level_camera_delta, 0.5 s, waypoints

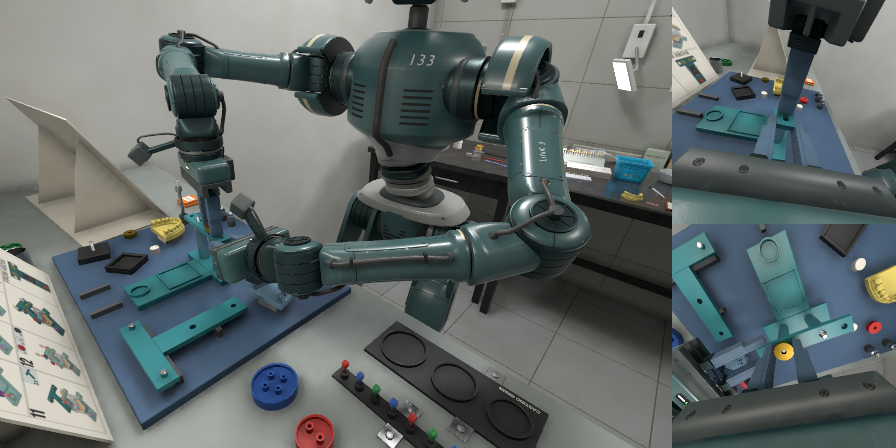R -207 277 527, 0 100 0, -60 0 80, 25. L -182 303 502, -69 27 67, 70 0 72, 22. Base. Camera 1249, 1 46 89, 100 -3 0

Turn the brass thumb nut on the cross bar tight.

R500500500500619500475 L500500500500500500478 B500500500
